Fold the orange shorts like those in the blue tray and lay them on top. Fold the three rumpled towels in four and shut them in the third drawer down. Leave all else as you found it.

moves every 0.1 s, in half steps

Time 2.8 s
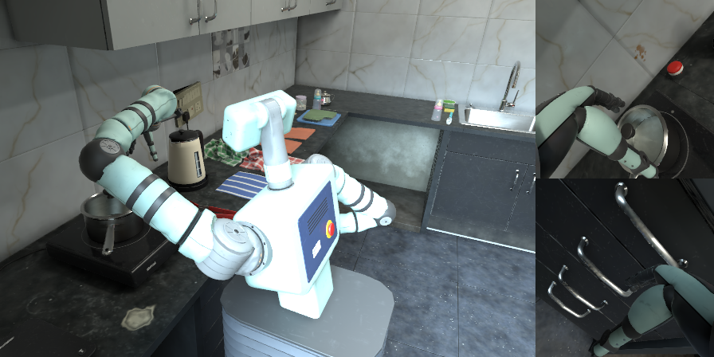C527 R509737537500600500411500545080t513490603i518589604m503590605e601673528 L410618514500600500589500454080t513510603i518411604m503411605e418585430

R501498498 L503496497
E490493
L500498497 E465476
L500498497 E431453
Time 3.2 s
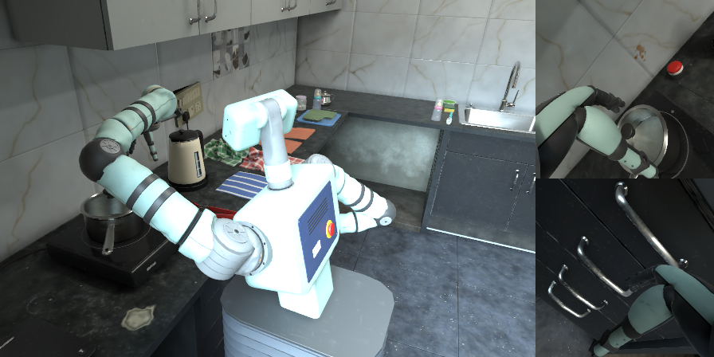C527 R509737537500600500411500545080t513490603i518589604m503590605e601673529 L410618514500600500589500454080t513510603i518411604m503411605e418585430

E402434
E388424
R501496498 E392426
E414441
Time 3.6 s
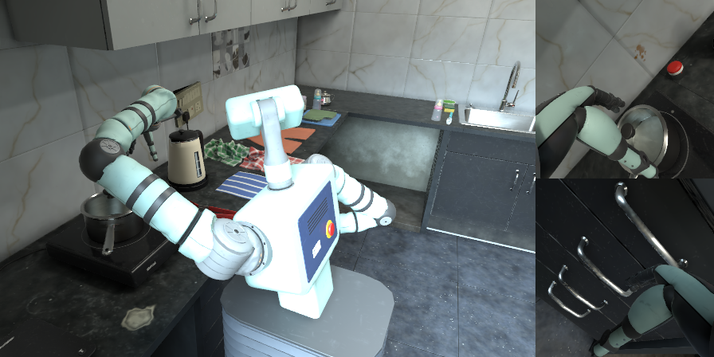C527 R509737537500600500411500545080t513490603i518589604m503590605e601673529 L410618514500600500589500454080t513510603i518411604m503411605e418585430

E448464
hold
hold
hold
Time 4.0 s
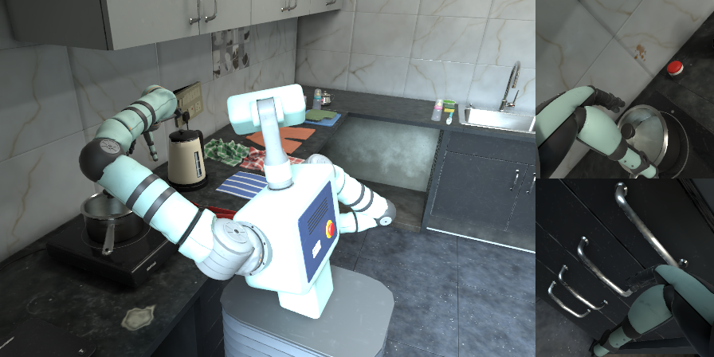C527 R509737537500600500411500545080t513490603i518589604m503590605e601673529 L410618514500600500589500454080t513510603i518411604m503411605e418585430

hold
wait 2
Re498504490
Re500514454
Re497522420
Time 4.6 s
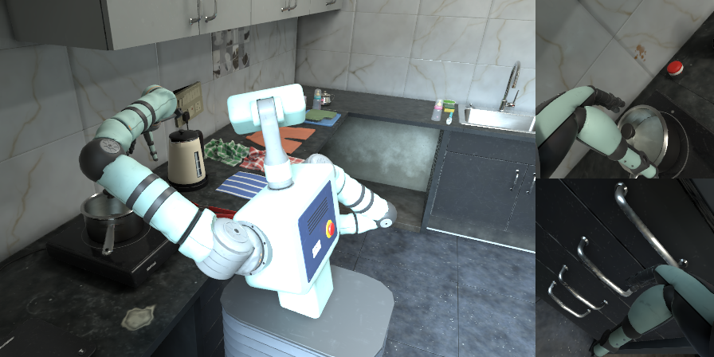C527 R509737537500600500411500545080t513490603i518589604m503590605e601674524 L410618515500600500589500454080t513510603i518411604m503411605e418585430

Re489524406
Re481522401
Re471522403
R500498498e461522405
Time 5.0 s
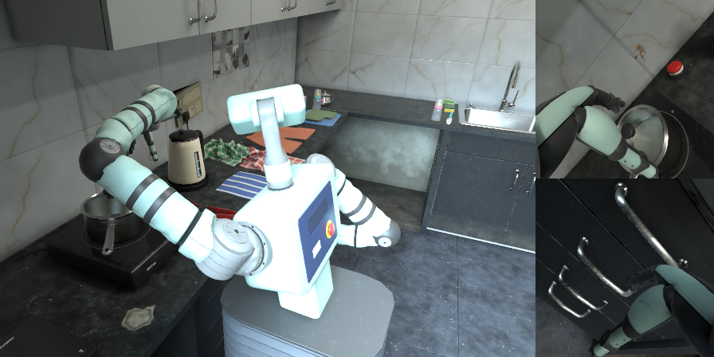C527 R509737537500600500411500545080t513490603i518589604m503590605e598679503 L410618514500600500589500454080t513510603i518411604m503411605e418585430

R502498500e459518413
R519496523e495500482 L500498486500502500500
R540496549e536478553 L499496470500504500500
R550496564e546468572 L501496464500504500500
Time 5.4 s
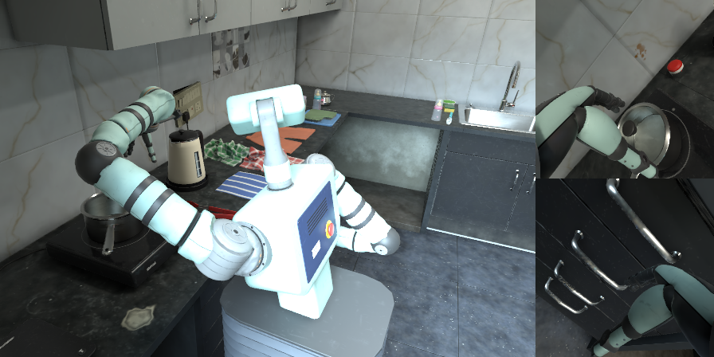C527 R513736543500600500411500545080t513490603i518589604m503590605e597678499 L409618511500600500588500453080t513510603i518411604m503411605e417585427

R550496566e538466565 L501498462500504500500
R546494562e530468551 L499498460500504500500
R546492560e527466545 L497496460500504500500
R542490555 L497496460500504500500
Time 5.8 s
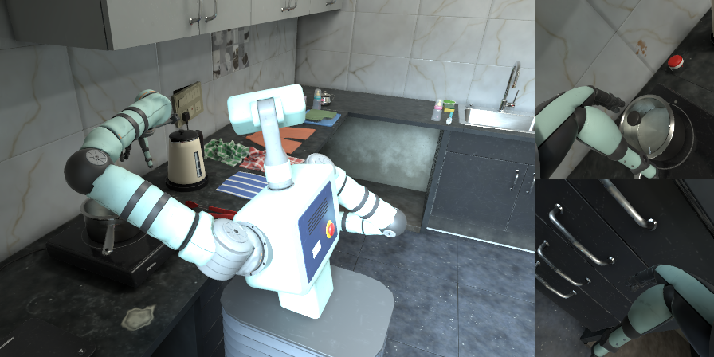C527 R524736557500600500411500545080t513490603i518589604m503590605e605670511 L409618503500600500587501450080t513510603i518411604m503411605e415586418

R538490553 L497498462500504500500
R536488551498498502500 L497498462498504500500
R534482551496494502500 L499496462498504498500
R536474551494492502500 L499496462500506498500
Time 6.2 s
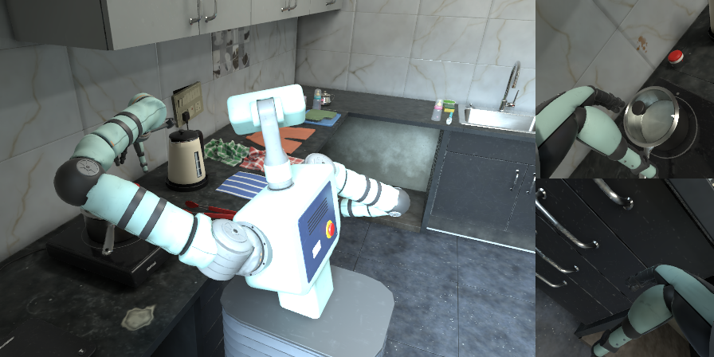C527 R532733569499600498410500543080t513490603i518589604m503590605e609658526 L408618495500600500585500447080t513510603i518411604m503411605e414587410

R534464553494494504500e510412576 L497498460
R532454551494494502500e500414566 L497498460500504500500
R532448549494494502500e499436538 L499498460500504500500
R530444547494494504500e502478502 L499498460498504500500
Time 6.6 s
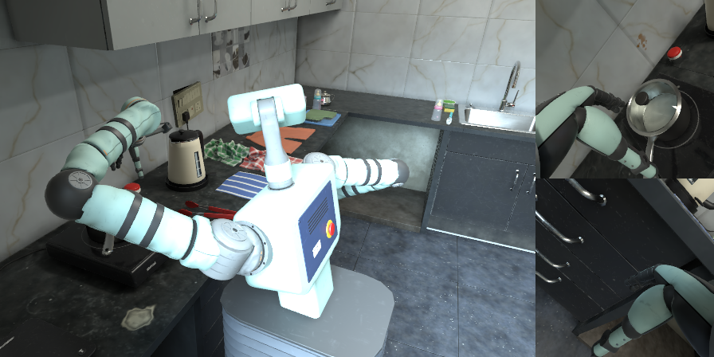C527 R539724581498600492408501538080t513490603i518589604m503590605e610640540 L408618487500600501583501444080t513510603i518411604m503411605e414589401

R527438543494492504500e505506484 L497496462498504500500
R525436537494492504500e505514482 L499496462500506500500
R521434533492492504500e500516492 L499498460
R517432525492492504500e498518496 L497498460500504500500
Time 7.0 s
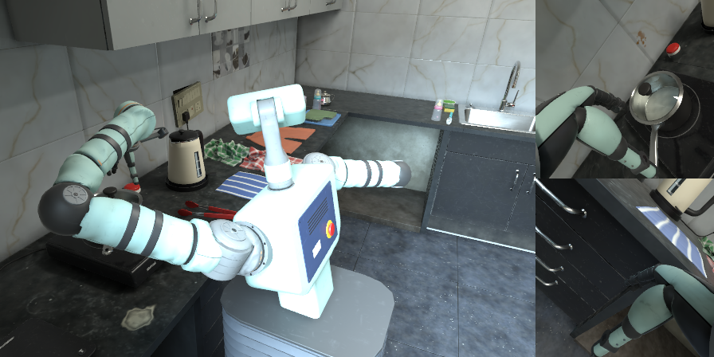C527 R544710590495599487405500533080t513490603i518589604m503590605e611641537 L407618478500600501581501442080t513510603i518411604m503411605e415591392

R513432518494492502500e498514498 L497498462
R508428512496492500500e498508502 L497498462498504500500
R500422510498490500500e496506510 L497498460498506500500
R492412512498490500500e493506518 L499496460
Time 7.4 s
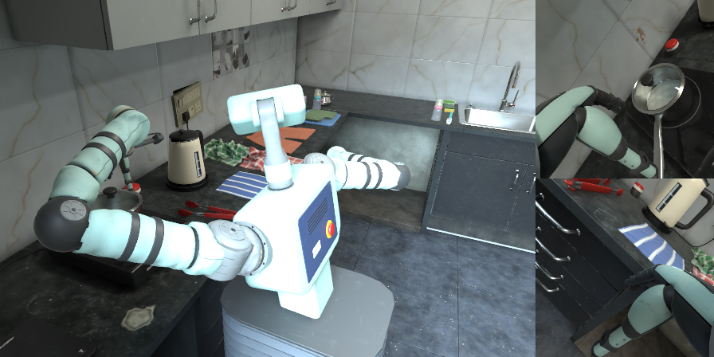C527 R545694594495599484403500526080t513490603i518589604m503590605e611643537 L406618470499600500579500438080t513510603i518411604m503411605e417593384

R486404512498490500500e489506528 L499498460500504498500
R482404513500490500500e483504539 L497498462500506498500
R477406515500488500500e478504547 L497498462500504500500
R473418515498488498500e476490553 L499498462500504500500
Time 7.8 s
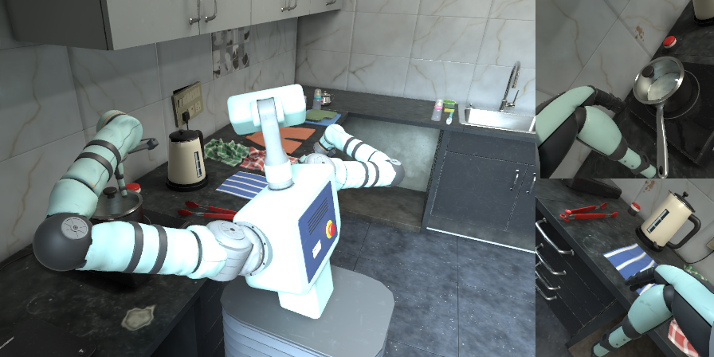C527 R541673598496599483402499517080t513490603i518589604m503590605e607644545 L406618462500600500577500436080t513510603i518411604m503411605e421596375

R473430515500490498500 L499496462500504500500
R470442511502494500500 L497496460500504500500
R466452505506498500500e483486531 L499498460500504500500
R460458499508500500500e479502531 L499498460500504500500
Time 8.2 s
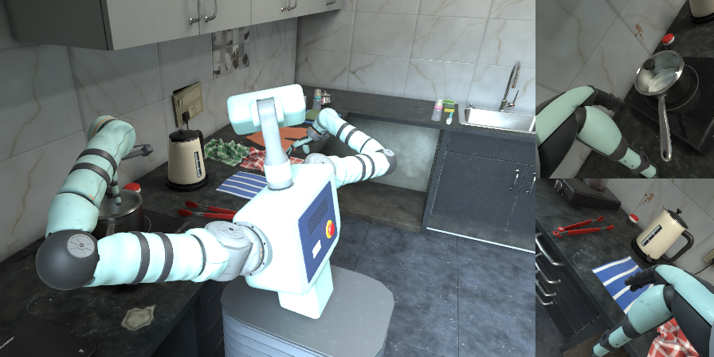C527 R534660601498599485401500512080t513490603i518589604m503590605e603638554 L405618454500600500575500433080t513510603i518411604m503411605e426598367

R452460492508500500500e479494531 L497498462500504500500
R442462484508500498500e481486529 L497498462498504500500
R439464478508500498500 L499496462498506500500
R433468472506500500500 L499498460
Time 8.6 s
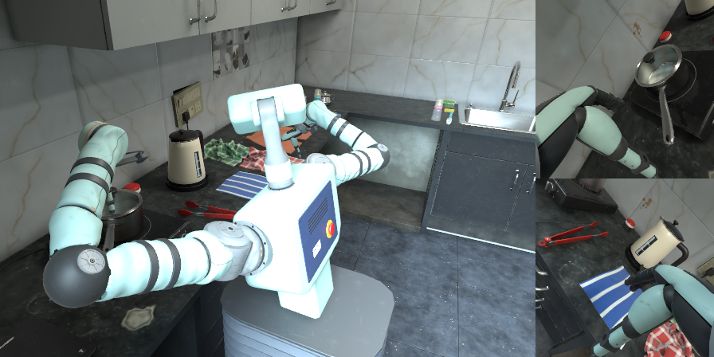C527 R521652598500600491401501512080t513490603i518589604m503590605e599635561 L405618446500600500572500430080t513510603i518411604m503411605e432600360

R425470468506500500500 L497498460500504500500
R419476463508500500500 L497498462500504500500
R417480461508500502500 L499498462500504500500
R411484457508500502500 L499498462500504500500
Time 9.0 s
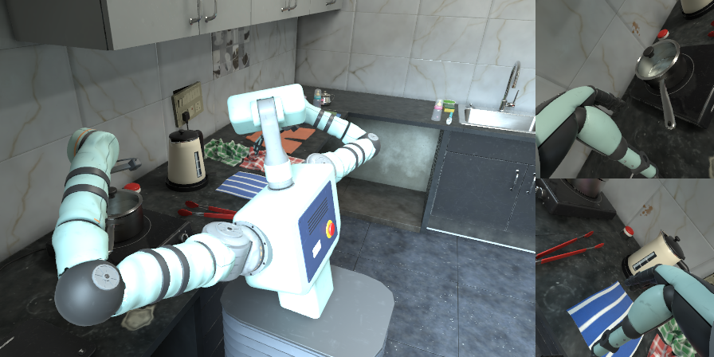C527 R503647591500600496401501512080t513490603i518589604m503590605e591628569 L404618437499600500570500428080t513510603i518411604m503411605e439602354

R411490455508500500500 L499496462500504498500
R439494468 L499498474
L500498490500502500500
R500498498
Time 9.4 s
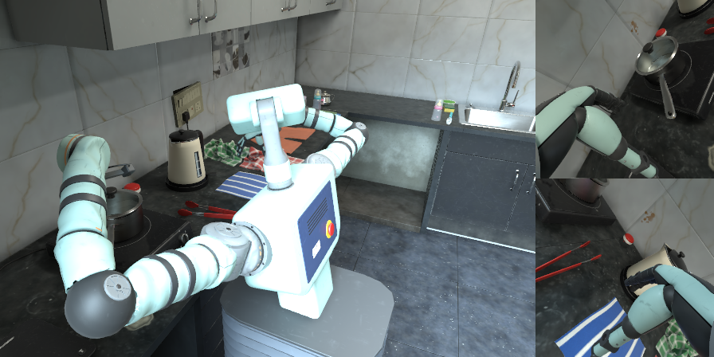C527 R490646584501600500401501512080t513490603i518589604m503590605e583622575 L403618432500600500568500427080t513510603i518411604m503411605e443603351

hold
hold
hold
R502496498
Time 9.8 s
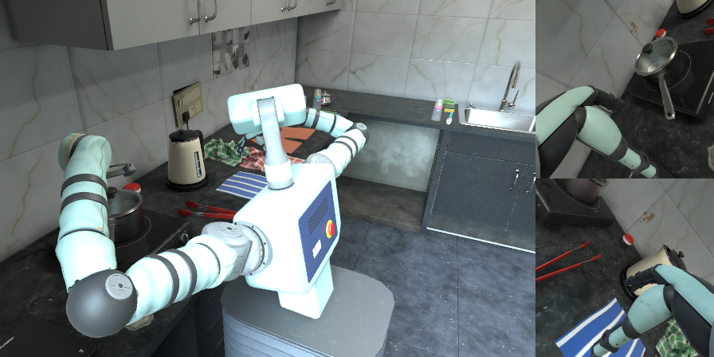C527 R490646585500600500401500512080t513490603i518589604m503590605e583622575 L404618432500600500568500427080t513510603i518411604m503411605e443603351

R502494498 L502496496
hold
L502496498
hold
hold
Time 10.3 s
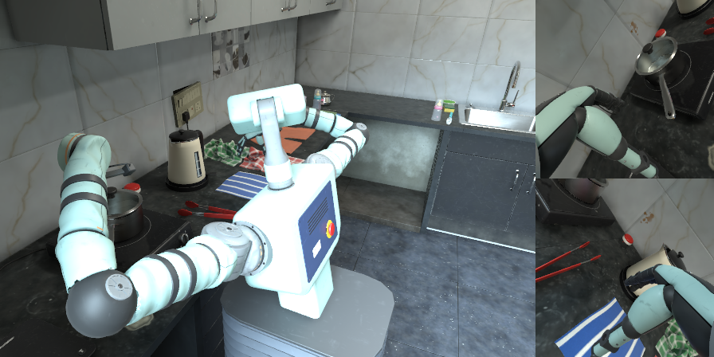C527 R490646585500600500401500512080t513490603i518589604m503590605e583622575 L403618432500600500568500427080t513510603i518411604m503411605e443603351

hold
B500497500
B500492500
R504498502 B500488501
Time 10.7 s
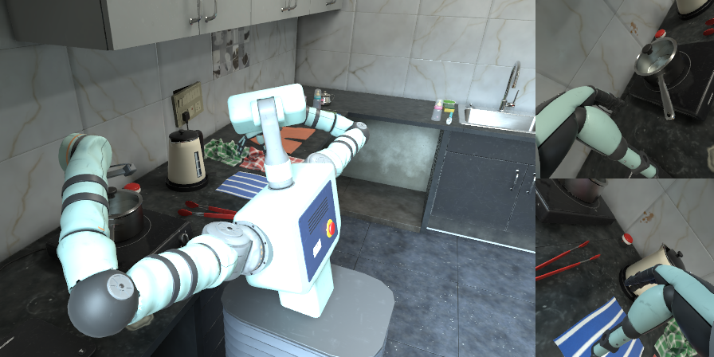C527 R491645586500600500401500512080t513490603i518589604m503590605e584622577 L404618433500600500568500427080t513510603i518411604m503411605e444603352

B500484501
B501480500
B501476501
B501472501
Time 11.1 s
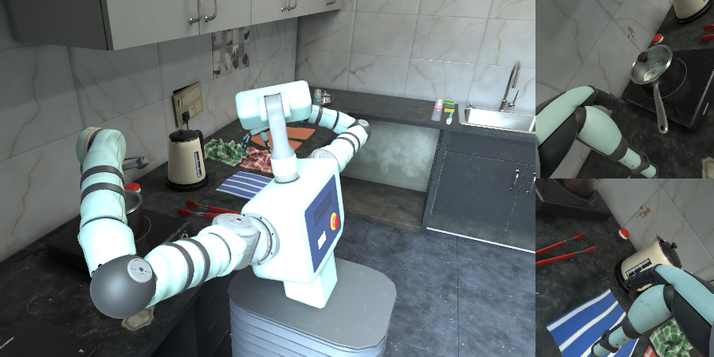C527 R495646595500600500401500512080t513490603i518589604m503590605e587622585 L408618442500600500568500427080t513510603i518411604m503411605e448603360

B501468501
B501464501
B501461502
B501457502
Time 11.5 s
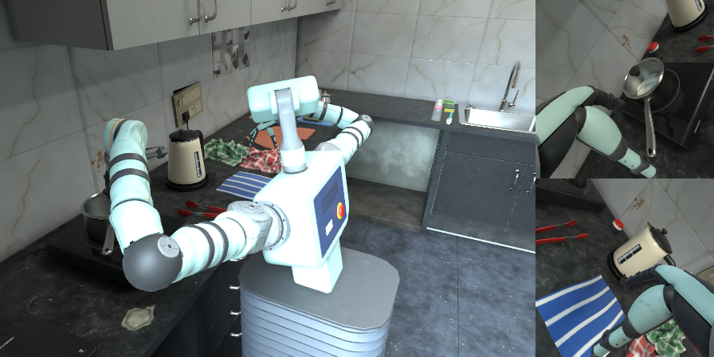C527 R501646610500600500401500511080t513490603i518589604m503590605e594622599 L416618456500600500568500427080t513510603i518411604m503411605e455603374

B501453501
B501450502
B501448502
B501445502
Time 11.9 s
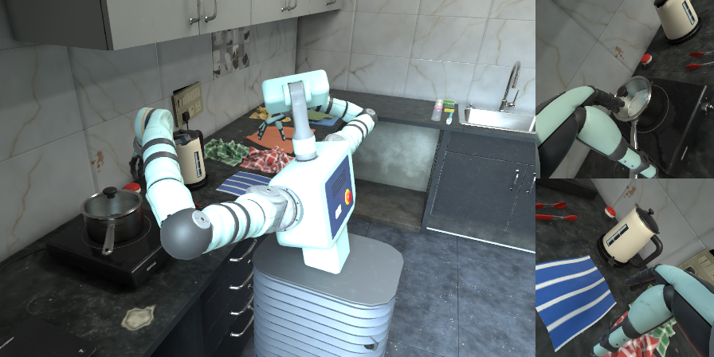C527 R510646630500600500401500511080t513490603i518589604m503590605e602622619 L426618477500600500569500427080t513510603i518411604m503411605e465603393

B501442502
B501439502
B502437502
B502435503
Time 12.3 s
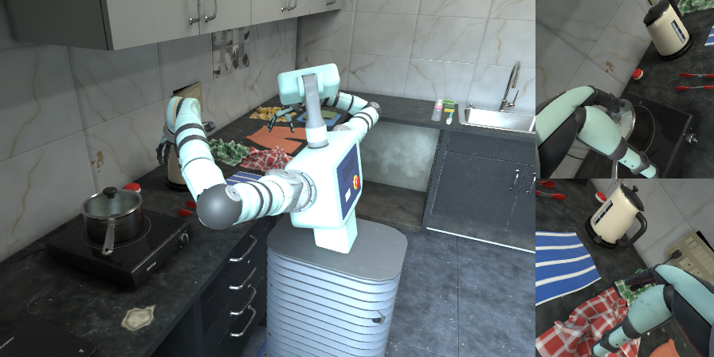C527 R521646655500600500401500510080t513490603i518589604m503590605e613622644 L438618501500600500569500428080t513510603i518411604m503411605e477603417

B502433503
B502431502
B501430502
B501429503
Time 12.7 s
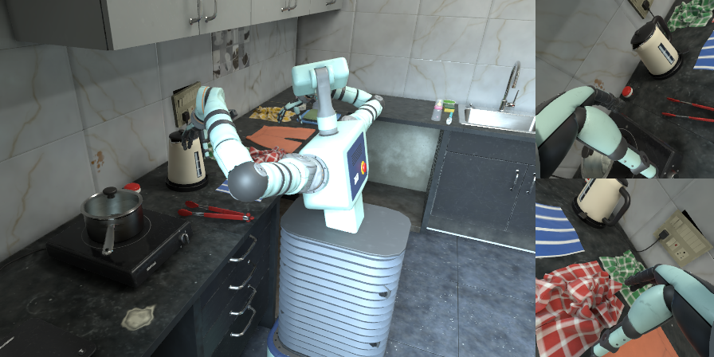C527 R533646683500600500400500509080t513490603i518589604m503590605e625622673 L451618528500600500570500428080t513510603i518411604m503411605e491603445

B502428503
B502427503
B502427502
B502426502
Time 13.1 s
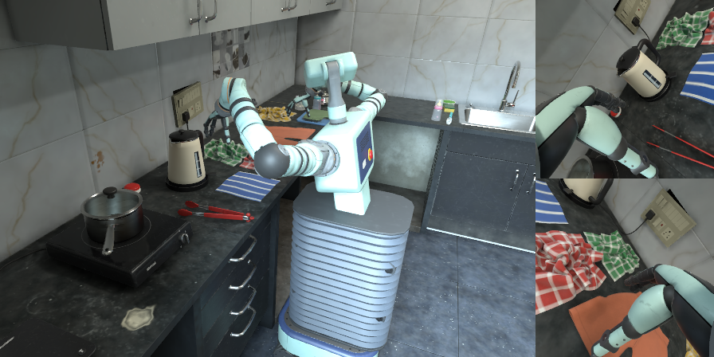C527 R545646713500600500400500508080t513490603i518589604m503590605e637622703 L464618557500600500570500429080t513510603i518411604m503411605e505603474

B502426503
B502427503
B501428503
B501428503
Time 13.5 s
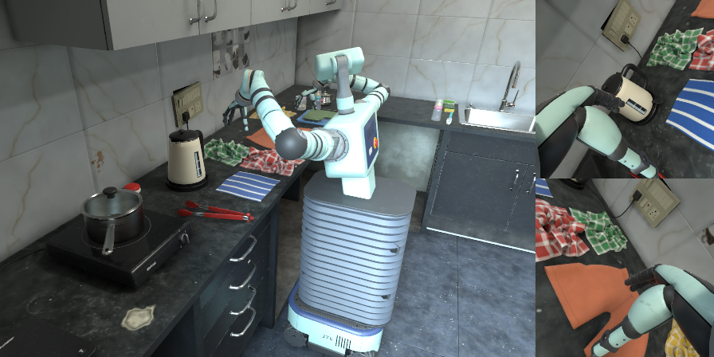C527 R557646742500600500400500507080t513490603i518589604m503590605e649622734 L478618586500600500571500430080t513510603i518411604m503411605e519603503

B502429502
B502431502
B502433503
B502434503
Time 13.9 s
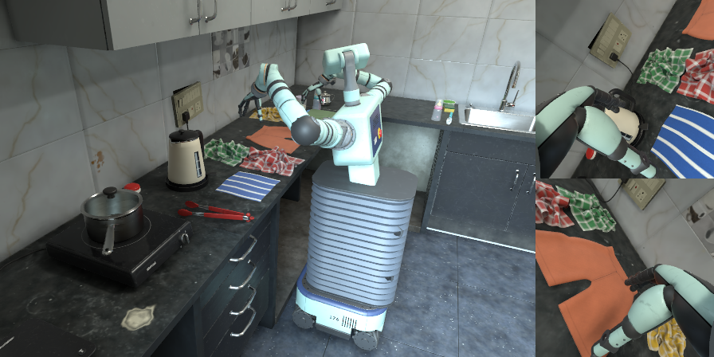C527 R568646771500600500400500507080t513490603i518589604m503590605e660622763 L490618614500600500572500430080t513510603i518411604m503411605e532603531

B501436502
B501438502
B502441502
B502443502
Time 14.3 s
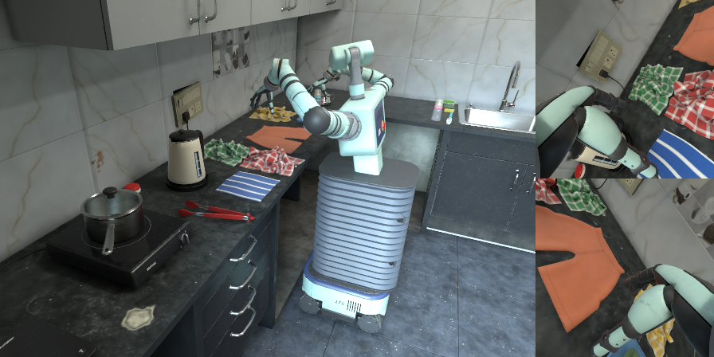C527 R578646796500600500400500506080t513490603i518589604m503590605e670622789 L501618638500600500572500431080t513510603i518411604m503411605e544603557

B501446502
B501449502
B501452502
B501456502
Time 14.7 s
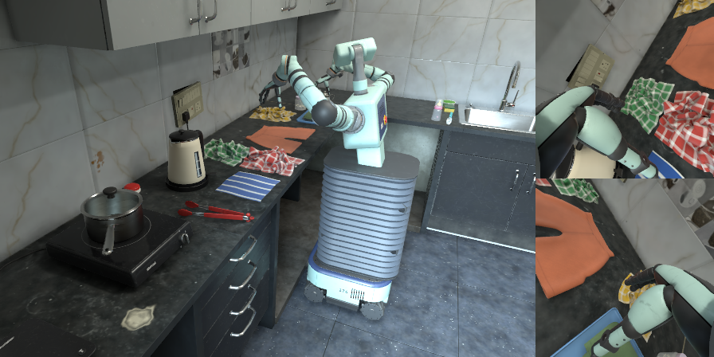C527 R586646816500600500400500505080t513490603i518589604m503590605e678622811 L510618659500600500573500431080t513510603i518411604m503411605e553603578

B501459501
B501462501
B501466501
B500471501
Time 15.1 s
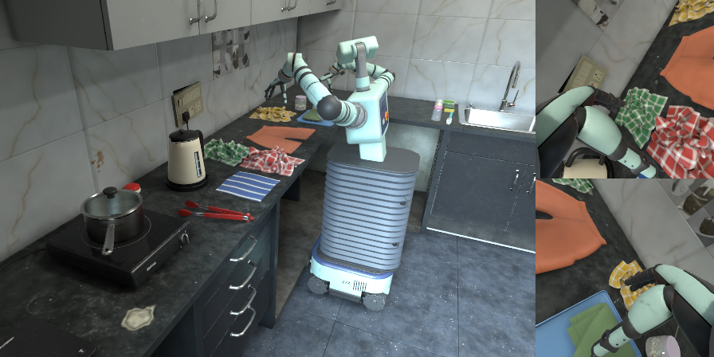C527 R591646832500600500400500505080t513490603i518589604m503590605e684622827 L516618673500600500573500431080t513510603i518411604m503411605e560603593

B500475501
B501478501
B501482501
B500487501
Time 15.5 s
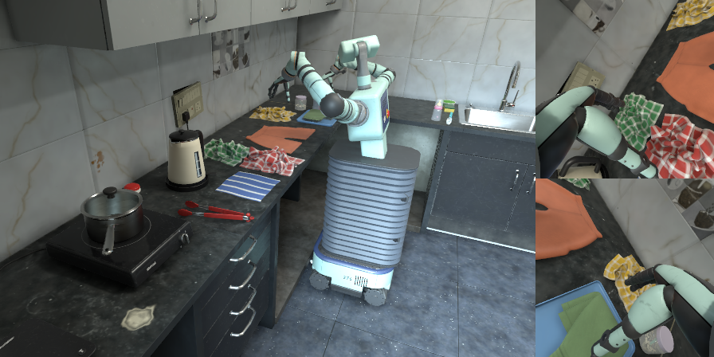C527 R594646840500600500400500505080t513490603i518589604m503590605e688622836 L519618681500600500573500432080t513510603i518411604m503411605e564603602

B500491500
B500495500
hold
hold
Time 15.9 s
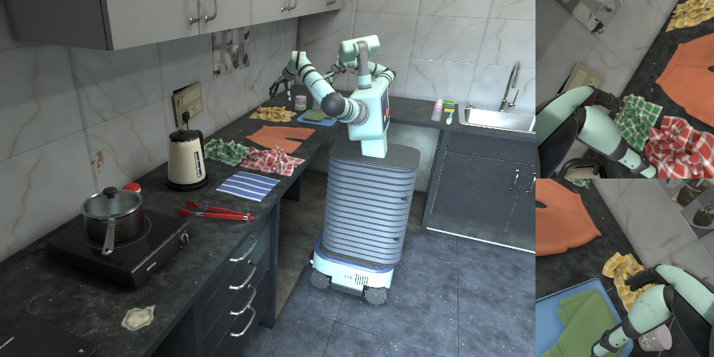C527 R595646841500600500400500505080t513490603i518589604m503590605e689622839 L520618683500600500573500432080t513510603i518411604m503411605e565603605

hold
hold
hold
hold
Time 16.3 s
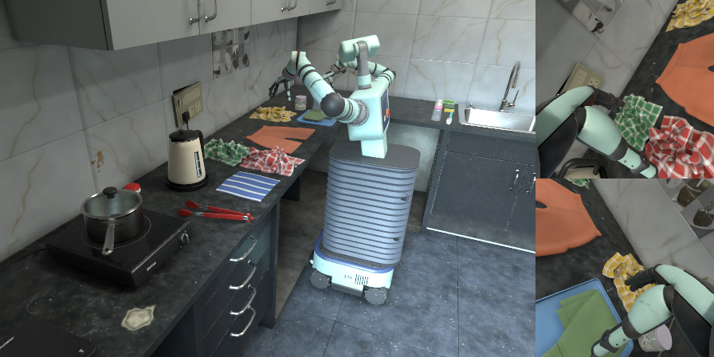C527 R595646841500600500400500505080t513490603i518589604m503590605e689622838 L520618683500600500573500432080t513510603i518411604m503411605e565603605

R504488498e498496502 L504488498e502490500
R504474496e500488504 L504474496e506474499
R504460496500500502500e500470504 L506460497500500502500e508458497
R504450496e500458502 L506450497e506450499
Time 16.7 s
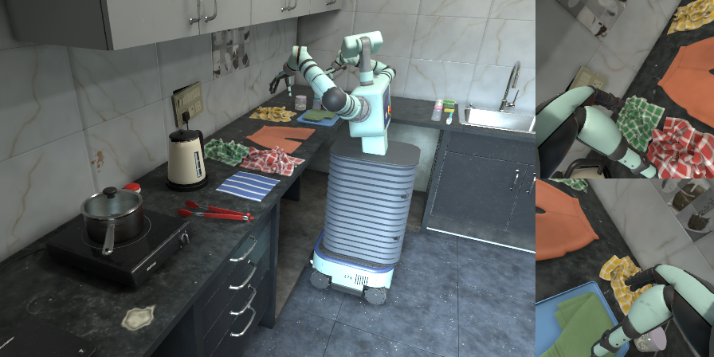C527 R595639841499600500400499505080t513490603i518589604m503590605e689619839 L520611682499600500573501432080t513510603i518411604m503411605e566598604

R504442498e498452504 L504442496e500450502
R502450500e498452504 L502450498e498456502
R498460500e500456502 L500460500e498462500
R498460498e500460502 L498462500e498464500
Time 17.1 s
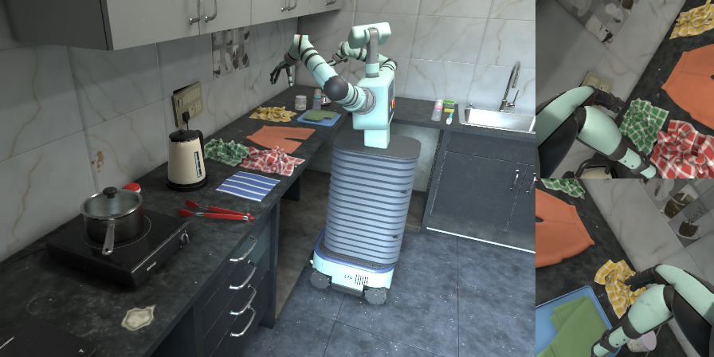C527 R595629841499600500400499505080t513490603i518589604m503590605e688609839 L521601682499600500573500432080t513510603i518411604m503411605e566587605

R500460498e502458500 L500462500e500464500
R502464498e502460500 L502466498e500468500
R502466498e500464500 L502466498e498472500
R502468498e500466500 L500468500e496472502
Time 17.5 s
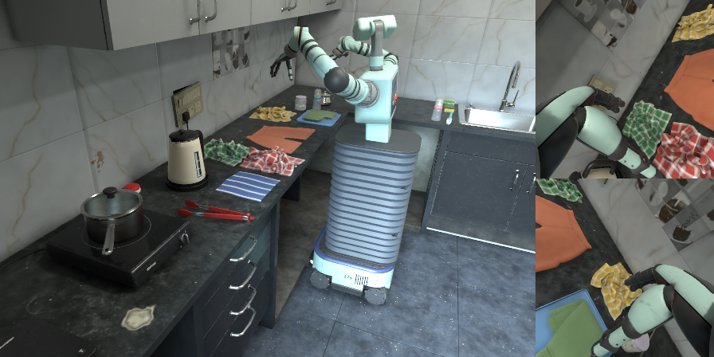C527 R595621841499600500400499505080t513490603i518589604m503590605e689600839 L520593682499600500573501432080t513510603i518411604m503411605e566580605

R500470500e500466500 L500470500e496472500
R500468500e500462502 L498468500e496470500
R500472500e500462500 L498474500e500468498
R500486498500500500500e498480502 L500488498500500498500e498482500
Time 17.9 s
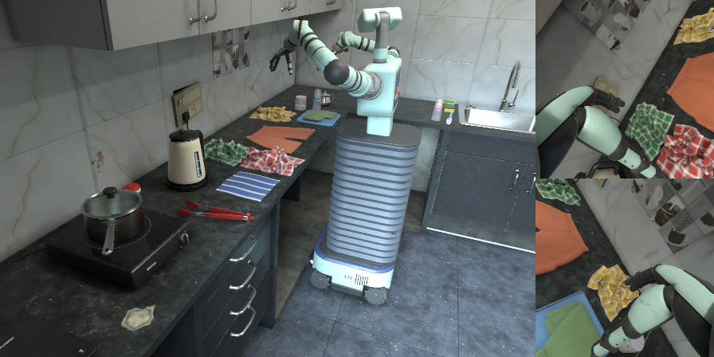C527 R595615841500600500400500505080t513490603i518589604m503590605e689592839 L520588682499600500573500432080t513510603i518411604m503411605e566573605

Re496498502 Le496498502
hold
hold
hold
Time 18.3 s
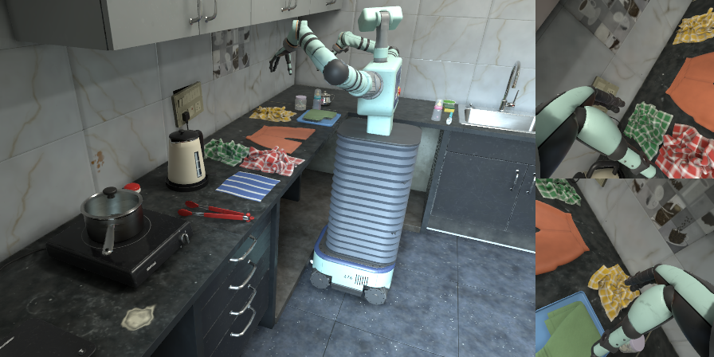C527 R595616841500600499400500505080t513490603i518589604m503590605e689592840 L519588683500600500573500432080t513510603i518411604m503411605e565573605

hold
E511503
E536508
E570514
